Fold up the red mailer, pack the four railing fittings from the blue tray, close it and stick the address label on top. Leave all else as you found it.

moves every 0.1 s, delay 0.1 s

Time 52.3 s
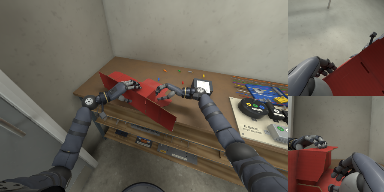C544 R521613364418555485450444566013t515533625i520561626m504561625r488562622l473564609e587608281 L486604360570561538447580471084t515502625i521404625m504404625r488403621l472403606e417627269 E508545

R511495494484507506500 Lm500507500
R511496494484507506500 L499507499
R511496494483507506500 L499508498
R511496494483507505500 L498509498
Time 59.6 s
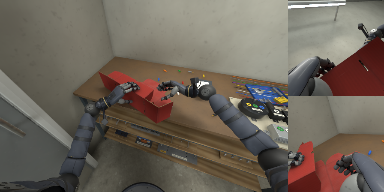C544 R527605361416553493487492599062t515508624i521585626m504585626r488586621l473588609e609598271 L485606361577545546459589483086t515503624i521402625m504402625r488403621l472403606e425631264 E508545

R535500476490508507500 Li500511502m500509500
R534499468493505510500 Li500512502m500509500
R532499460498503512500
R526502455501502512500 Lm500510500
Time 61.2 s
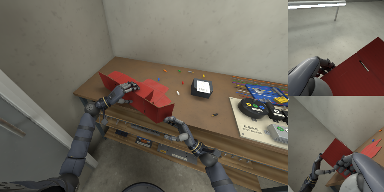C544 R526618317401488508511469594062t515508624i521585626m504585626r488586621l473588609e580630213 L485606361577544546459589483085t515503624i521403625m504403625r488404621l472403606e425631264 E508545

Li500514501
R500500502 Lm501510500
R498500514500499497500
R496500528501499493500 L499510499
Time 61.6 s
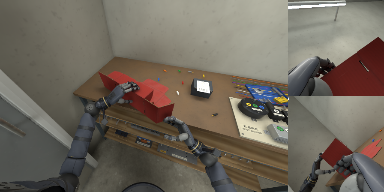C544 R526618319401490507510469595062t515508624i521585626m504585626r488586621l473588609e581630215 L485606361577544546459589483084t515503624i521404625m504404626r488404621l472403606e425631264 E508545

R500500538501498487500
R505500542501497484500 L500512500
R505500542501497482500
R501500541501498481500 Li501515502
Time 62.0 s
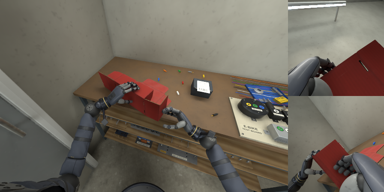C544 R526619335401511503499466594061t515508624i521585626m504584625r488586621l473588609e590627235 L485606361577544547459590483086t515503624i521402625m504403625r488404621l472403606e425631264 E508545

R495500538501499481500e523481545
R490500535501500482500e518480542
R485500532501501484500 L499510499
R481500530500501485500i500502500 Li500517502r499500500
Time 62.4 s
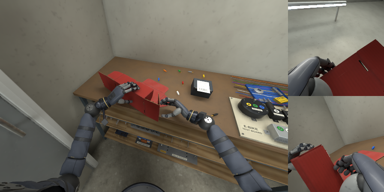C544 R523620350407536502489466593062t515508624i521585626m504585626r488586621l473588609e598619253 L485606361577544547459590483086t515503624i521402625m504402625r488403621l472403606e425631263 E508545

R480500527500501487500i500501500 Lm501512500
R480500525500500488500
R481497521498499489500t500503500 Li500517502
R484492517497498490500 Li500518502
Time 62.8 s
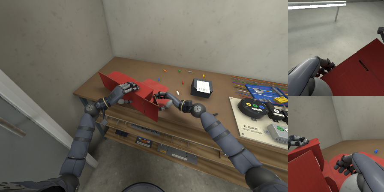C544 R515619360415553501483470594064t514507624i521586626m504585626r488586621l473588609e597612268 L485606361577544547459590483086t515503624i521402625m504402625r487403621l472403606e425631263 E508545

R485489514497497491500t501503500
R486489512497496492500 Lm500513500
R491493508498498495500 Lm500513499
Li500519501
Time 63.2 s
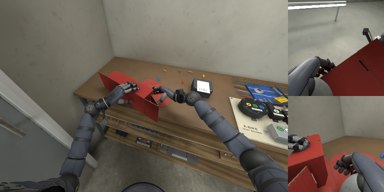C544 R510615365421562495475476594061t514509624i521586626m504585626r488586621l473588609e595606277 L485606360577544547459590483086t515503624i521402625m504403625r487403621l472403606e426631263 E508545

R500500501t502501501
hold
hold
Rt502499500
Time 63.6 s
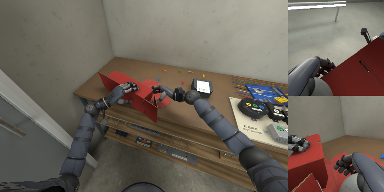C544 R510615365421562495475476594060t515510625i521586626m504585626r488586621l473588609e595606278 L485606360577544547459590483085t515503624i521403625m504404625r487403621l472403606e425631264 E508545

R501501502t502494500i500504500m500505500r500505500l500504499
R508498510t502483499i500512500m500513500r500512500l500511496
R517495518t502476498i500516500m500520500r500517500l500513494 Lm501512500
R523493520t501476494i500513499
R526493517500502501500t499491497i500508498r500507500l499507496
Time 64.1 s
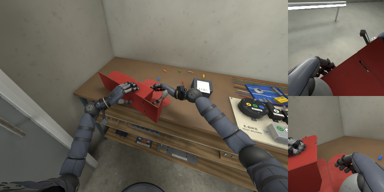C544 R515614369421562495475476594096t517490624i521601626m504601626r487600622l473598605e595603280 L485606361577544547459590483085t515503624i521403625m504404625r487403621l472403606e426631264 E508545

R535494504499507503500t498501500r500505500 Li500519502
R543495490498513505500e533500469 Lm500512501
R542497478497516506500
R534499470497517506500
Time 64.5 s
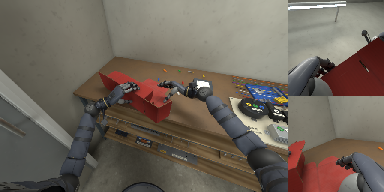C544 R531610369418558505490477597096t515487622i521602625m504606626r487607622l473601604e607603269 L485606360577544547459590483085t515503624i521403625m504403625r487403621l472403606e426631264 E508545

R524502465497517505500
R515503463497517505500e518508451
R502504462496517504500e496526451 Lm501512500
R492506462496517503500e476540453 Li501520501
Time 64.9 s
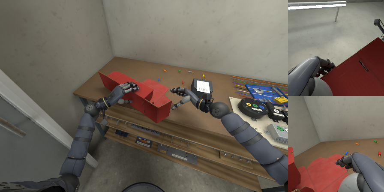C544 R540611354418552524516481597096t515487623i521602625m504606626r487607622l473602604e614607247 L485606361577544547459590483085t515503624i521403626m504403626r487403621l472403606e425631264 E508545

R485507464496518502500e461545456
R480508467496518501500 Lm501512499
R473508473496518501500 Li500519501
R468508481495517500500
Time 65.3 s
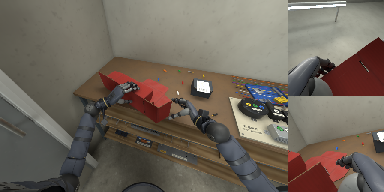C544 R534613339426552542541486590096t515487623i521602625m504606626r487607622l472602604e593626231 L485606361577544547459590483084t515503624i521404626m504404625r487403621l472403606e425631264 E508545

R468505497496512499500
R472503510497507499500 Lm500511500
R483502512498503500500i500504499
hold
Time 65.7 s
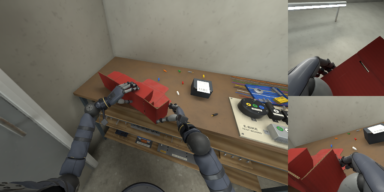C544 R522614338433554552555489583096t515487623i521603625m504606626r487607622l472602604e573633232 L485606361577543547460590483084t515503624i521404625m504404625r487403621l472403606e426631264 E508545

Ri500503499
hold
hold
Lm500511500
R500502502i500498501
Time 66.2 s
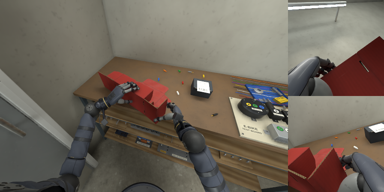C544 R522614338433554551555490583096t515487623i521608623m504606626r487607622l472602603e573633232 L485606361577543547459590483084t515503624i521404625m504404625r487403621l472403606e426631264 E508545

hold
R500502502
Ri500498501 Lm501510500
hold
hold
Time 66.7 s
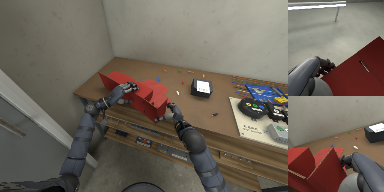C544 R522615339433554551555490583096t515487623i521606624m504606626r487607622l472602603e573633232 L485606361577544547459590483084t515503624i521404625m504404625r487403621l472403606e426631264 E508545

R496500509501499500500
R493500516501497500500
R495501520502493500500e515495521
R500501520503490500500t500502501i500498501m500499500r500498500l500501500
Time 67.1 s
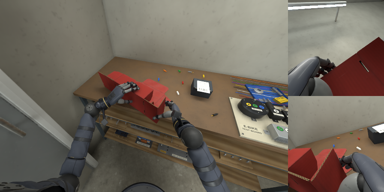C544 R520614344431553549551488585096t515487622i521605624m504606626r487607622l472603603e575632238 L485606360577543547460590483085t515503624i521404625m504404625r487403621l472403606e426631264 E508545

R504500520503487500500
R503500521503486500500t500504501i500499500m500496499r500496500l500497502
R501500522503485499500t500502501i500501500m500496500r500495500l500498501 Li500519501
R499500522503485499500t500501500m500496500
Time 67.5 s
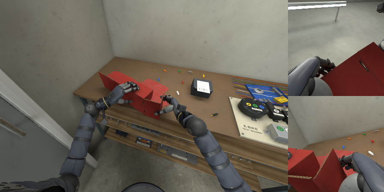C544 R520614351422551536532484593096t515488623i521604625m504602625r488603622l472601604e590625248 L485606361577544547459590483085t515503624i521404625m504404625r487403621l472403606e425631264 E508545

R497500521503484498500t500504501i500496501m500501500r500495500l500497502
R496501519503485498500t500508502i500493502m500501500
R498500513502491499500
Rt499511503i500494500m500496500r500496500l500496502
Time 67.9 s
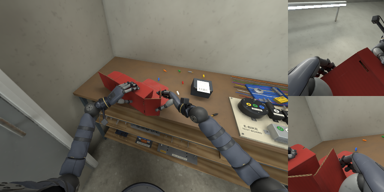C544 R519614358418552522513479597096t516490624i521600626m504602625r488598622l472598606e600614259 L485606361577544547459590483085t515503624i521403625m504404625r487403621l472403606e425631264 E508545

Ri500494500
R499501501l500498501
Rt499507502
Rt499505501i501497501
R497501505500496499500t499504501i501498501m500501500
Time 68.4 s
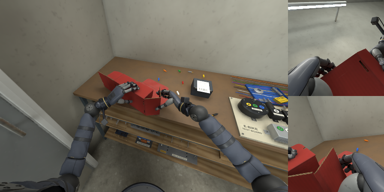C544 R519614358417552522513479597092t516492624i520598625m504599625r488595622l472595607e600614260 L485606361577544547459590483085t515503624i521404625m504404625r487403621l472403606e425631264 E508545

R493501511500491497500t499503501
R491501515501489497500t499502501
R491501515502490497500t499504501
R491501513502491497500t500508502i500496501m500499500 Lm500510500
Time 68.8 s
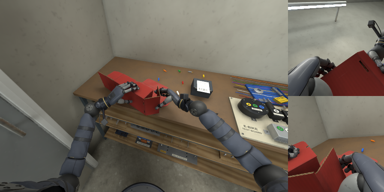C544 R517614361417555512500479598095t515489623i521599625m504599625r488595622l472595607e603606269 L485606361577544547459590483085t515503624i521404625m504404625r487403621l472403606e425631264 E508545

R490501511503492497500t500510503i500495501e498485519
R491502508503493497500
R492503503502493497500
R492505500501494497500
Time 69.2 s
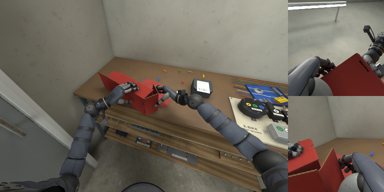C544 R514614364419558503487476596093t516491624i520599625m504599625r488595622l472595607e602601276 L485606361577544547459590483085t515503624i521404625m504404625r487403621l472403606e425631264 E508545

R492505499501495497500 Li500519501
R493504500501496498500
R494504502501497499500
R494504503500498499500t502507502i500494501 Lm501509500
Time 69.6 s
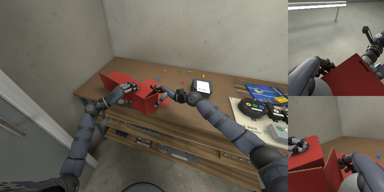C544 R512615364421561498478475594092t515492624i521599625m504599625r488595622l472595607e601601278 L485606361577544547459590483085t515503624i521404625m504404625r487403621l472403606e425631264 E508545

R494503504500498499500
R494503503500499499500
hold
R497503501500500500500
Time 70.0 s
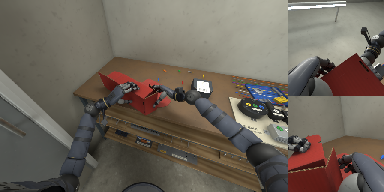C544 R511615365422562495475476594093t515491624i521598625m504599625r488595622l472595607e599600279 L485606361577544547459590483085t515503624i521404625m504404625r487403621l472403606e425631264 E508545

hold
hold
R498503501501502500500t503507502i499495501
R500500503503505502500t501503501i500498500
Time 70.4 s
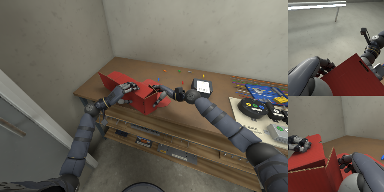C544 R510615365422562495474475593092t515491624i521598625m504599625r488595622l472595607e599600279 L485606361577544547459590483085t515503624i521404625m504404625r487403621l472403606e425631264 E508545

R503497505506509504500t499500500i501500500
R502497508506509504500t499500500i501502500m500502500r500502500l500501499
R500497508505507504500i500499500m500496500r500496500l500496501
R498499507t500502501m500488500r500495500l500495502
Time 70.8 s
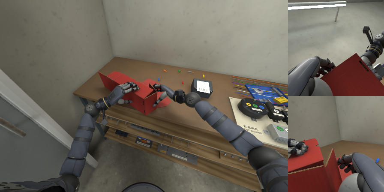C544 R511613367420559507485468593096t515486622i521600625m504599625r488595622l473594607e600603277 L485606361577544547459590483085t515503624i521404625m504404625r487403621l472403606e425631264 E508545

R498501505i500499500l500495501
R498502503499500499500t500508503i500496501m500501500r499500500l499504499
R498503501498498499500t500511503r500501500
R499503499498497499500t500512504i500494501m500503500r500499500l500502500
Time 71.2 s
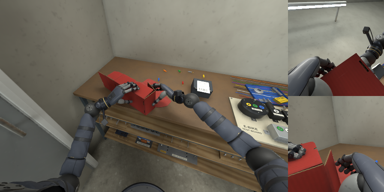C544 R511613368419558509486467593092t515487623i521596626m504591625r487591622l473591608e599603277 L485606361577544547459590483085t515503624i521403625m504403625r487403621l472403606e426631264 E508545

R499503499498498499500t500511503i500495500m500498500r500497500l500498501
R499503499498498499500
R499503500498497499500i500497500m500498500 Li500520502
R499503500498497498500r500499500l500499500
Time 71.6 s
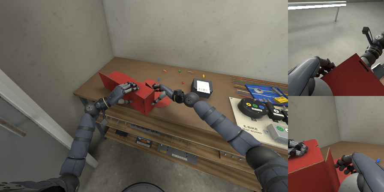C544 R510614367420560504482470594080t515496625i521591626m504592625r487588622l472590609e599602278 L485606361577544547459590483085t515503624i521403625m504404625r487403621l472403606e425631264 E508545

R499503499498498498500t500504501m500499500
R499503499498498499500
R499503498498497499500
R499503499498497499500
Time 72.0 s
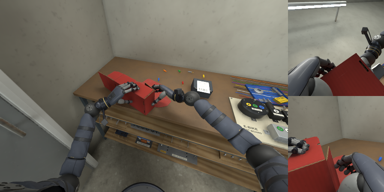C544 R510615366421561499478473594076t515499626i521590626m504591625r487588622l473589609e599601279 L485606361577544547459590483085t515503624i521403626m504403625r487403621l472403606e425631264 E508545

R499503499498498499500 Li501521501
R499502500498499499500
hold
hold
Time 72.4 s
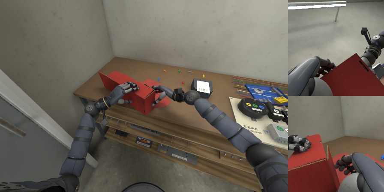C544 R510615365422562496475475594075t515499626i521590626m504591625r487588622l473589609e599601279 L485606361577544547459590483085t515503624i521403626m504403625r487403621l472403606e426631264 E508545

R499500504502502501500 L500507500499500502500
R499499506503504502500t500492498i500499499m500496500r500496500l500495500 L500503500500500501500m500510500
R501498507504506503500i500493499m500495500r500495500 L499501500500500500500
R503498505505506503500i500497500m500495500l500497500 L499500499500500500500i499517500m500506500
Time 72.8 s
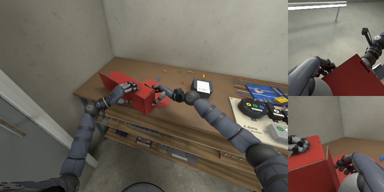C544 R510614366421561501479472594079t515494625i521588626m504588625r487586622l473586609e599602278 L485605360577543547460590484081t515503624i522408626m504408625r487403621l472403606e426631264 E508545

R503499502503504502500i500495500m500495500 L498501499i499514500
R502500500t500510502m500499499r500498500l500499500 L498503500i499511500m500501500
R500502499499499500500 Li499508500m500498500
R499503498498497499500t500511502i500497500m500499500r500497500l500497500 Lt500498500i499506500m499497500
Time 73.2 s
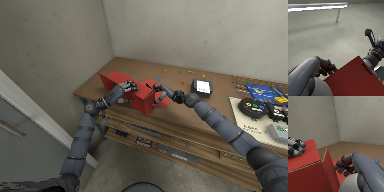C544 R511614366419559506484469594075t515493624i521583625m504584625r487582622l473584609e600602276 L485604360578542547461590484078t515504624i521412626m504411625r487403621l472403606e426631264 E508545

R498502498497495499500r500497500e501494506 Li499505500m499496500
R498502499496494499500t500506501l500498500 Li499504500m500495500
R498502499495493499500i500497500m500498500r500498500l500498500 Lt501498500i500503501m500496500
R497502499495491500500t500504500 Li500502501m500497500
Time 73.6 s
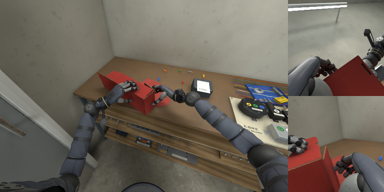C544 R510615365420560497477473594067t515500626i521581625m504583625r487579622l473581609e599600279 L485604360577542547460590484080t515503624i521410626m504406625r487403621l472403606e426631263 E508545

R497502499494489499500 Li500502501
R496501499494489499500t501503500i500498500m500499500r500498500l500499500 Lt500501500i500502500
R497501499496493499500t501503500i500498500m500498500l500498500 Li500502500
Ri500498500r500498500
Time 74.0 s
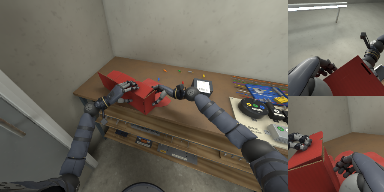C545 R509615364422560481463481591062t515503626i521579625m504581625r487578622l473580609e596599283 L485604360577542547460590484082t515502624i521406626m504404625r487403621l472403606e426631263 E508545

Ri500497500r500498500l500498500 Li500503500
Rt500502500m500498500r500498500l500498500 Li500503500
Ri500496500 Li500502500
Rr500499500
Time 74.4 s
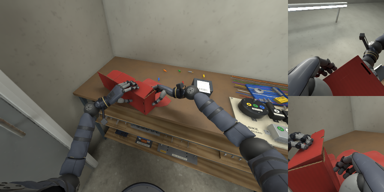C545 R509615364423560480462482591059t515504626i521579626m504579625r487575622l473577609e596599283 L485604360577542547460590484084t515503624i521405625m504403625r487403621l472403606e426631263 E508545

R498501501498497500500t501503500m500499500r500499500l499499500
R494501505496490499500
R491501505494485498500m500499500r500499500l500499500 Li500502501m501501500
R490501501493483499500t500504500i500496500m500499500r500498500l500498500
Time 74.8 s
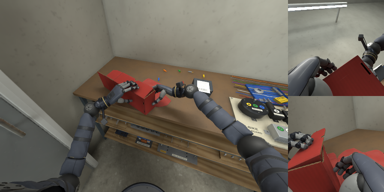C544 R508615365425560470454486588058t515505625i520577626m504578625r487574622l472576609e589597289 L485604360577543547460590484084t515503624i521405625m504403625r487403621l472403606e425631263 E508545

R492501496493483500500
R493501493494484500500m500499500
R494501492495485501500i501497499
R493500491496486501500
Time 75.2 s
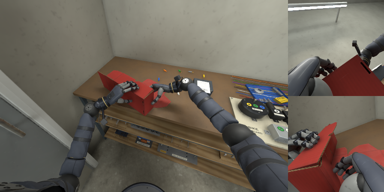C545 R505616362435556448434494575053t515508625i520575626m504577625r487572622l472575609e579592296 L485604360577543547460590483084t515503624i521405626m505404625r487403621l472403606e425631263 E508545

R493500491497487502500t500504499i501496499m500497499r500497500l500497500 Lt499500500
R494500490497488503500i500497500m500497500 L501501500i500501500m499500500
R495500489498490503500
R495499489499492504500t500505499i500494500m500494500r500495500l500495500
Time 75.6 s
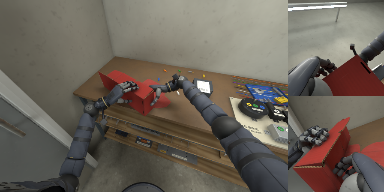C545 R503615358444551434422494562046t515512625i521572625m504574625r487570622l472572609e571589300 L485604360577543547460590483084t515503624i521404626m504404625r487403621l472403606e426631263 E508545

R496500491499494504500t500505500i500493500m500494500r500494500l500494500 Lt499499501
Rt500505500i500493500m500494500r500494500l500494500
Rt500505500i500494500m500495500r500495500l500495500
Rt500505500i501494500m500495500r500495500l500495500 L500500500
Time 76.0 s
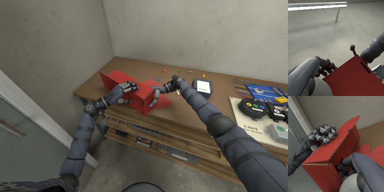C545 R502615355447548430418492557035t515517624i520566625m504567625r487564622l472566609e569590301 L485604360577543547460590483084t515503625i521404626m504404625r487403621l472403606e426631263 E508545

R500500500t500507499i500493499m500495500r500495500l500495500
Rt500509499i500492499m500495500r500495500l500495500
Rt501511498i500491498m500495499r500496500l500496500 Lt500500499
Rt501512498i500491498m500495499r500497500l500496500
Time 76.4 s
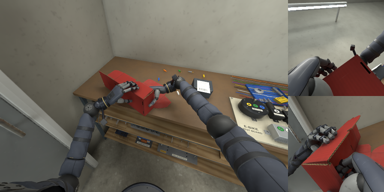C545 R502615355447548430418492557027t515519624i521562626m504561625r487557622l472559609e569590301 L485604360577543547460590483084t515503625i521404626m504404625r487403621l472403606e425631263 E508545

Rt501514498i500491498m500496499r500497500l500497500
R500500499500500501500t501514498i499491498m500497500r500497500l500497500 L502500499i500501500
R501500494501500503500t501515497i499489497m500497500r500497500l500497500 L504501498500498500500
R502500490502501505500t502516496i499487496m500496499r500497500l500497500 L507502496499496500500
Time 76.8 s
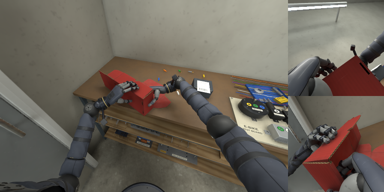C545 R502615354446547430418491557021t515523624i521561626m504557624r487554622l472555609e570591300 L485604360577543547460590483084t515503624i521404625m504404625r487403621l472403606e426632262 E508545

R503500492502503504500t502518496i500485496m500495499r500497500 L511502494499493500500
R504500494502505503500t501519495i500485495 L514502492498490501500
R504501496502506502500t501521495i500485495l500499500 L516502490497488501500t501499501e499503479
R503501496502506502500t500523494 L517502488497488500500t502499501m501501500e495502479
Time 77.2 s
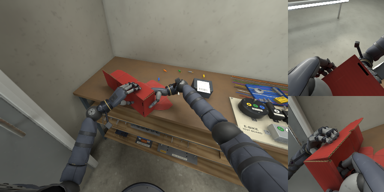C545 R503615352440547435422485561020t517522624i521559626m504555625r487550622l472553609e577597294 L489605357571544555462590476087t514504624i520402625m503402625r487403621l472403606e427633255 E508545

R503501496502506502500t500524493i499484494m500496498 L518502487497488500500t502498501m501502500e503502479
R502501497501505502500t500525493 L518502487497488501500i501504501r501500500e514504478
R502501498501504501500t500526493i498483494 L518502488498489501500t502497501m501504501e524505477
R501501498501502501500t501526492i498482493m500495497 L516502489498490500500i501505501m501505501e531504477
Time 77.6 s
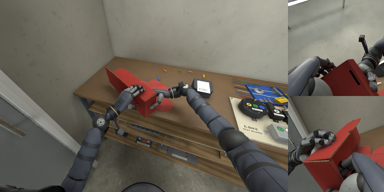C544 R505615351434546441428482567019t516523624i522559626m504555625r487550622l473552609e582600290 L495605352559547565467588467089t514505624i520402625m503401625r487402621l472403606e432635246 E508545

R499501499t502527492 L514502491498492500500e530502480
Rt502529491m501494497 L510502494498494500500t505495501i501505501m501506500r500502501e523501486
Rt503529491i500481492 L506503498t506494501e513501493
Rt503531490 Lt507493501m501506500e505500498
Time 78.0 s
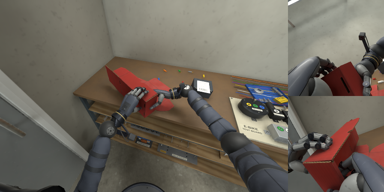C544 R505615351433546442429481568019t515523624i520559626m504555624r487550622l473552609e582601290 L498605349552548571471588462088t511506624i521403625m504402625r488402622l472403606e442635239 E508545

Lt508493501
Rt503533489i498480492m500493497 L503502500t508492501m501506500r500502500
Rt503534488i498480491 Lt509492501
Lm501506500
